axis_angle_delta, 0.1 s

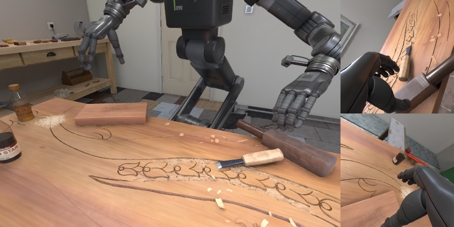R 545 31 230, 0 0 -100, 100 0 0, 96, tips 15 -12 123, 21 106 124, 4 106 125, -13 107 122, -28 104 102. L 338 522 109, 25 9 -96, -91 35 -21, 64, tips 15 -8 125, 21 -86 126, 4 -87 125, -12 -87 122, -27 -89 109. Camera 846 568 339, -67 -60 -44, -66 75 0

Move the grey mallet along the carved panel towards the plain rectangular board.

right position: 0.0 0.0 0.0; rotation: 0.84 -0.52 0.14 0.1
left position: 0.0 0.0 -1.1; gripper: 6.2; thumb: 0.0 -0.1 0.0; index: 0.0 0.3 0.0; middle: 0.0 0.3 0.0; ring: 0.0 0.3 0.0; little: 0.0 0.2 0.0
